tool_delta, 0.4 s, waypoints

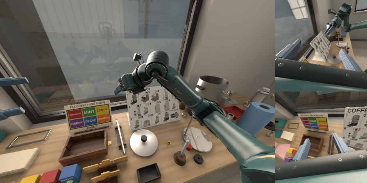R -63 206 363, -57 67 48, 75 18 64, 64. L -342 141 225, 83 7 56, 50 37 -79, 110. Base. Camera 591, 0 50 86, 100 0 0

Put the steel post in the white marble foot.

R411498611482462514500 L500500500
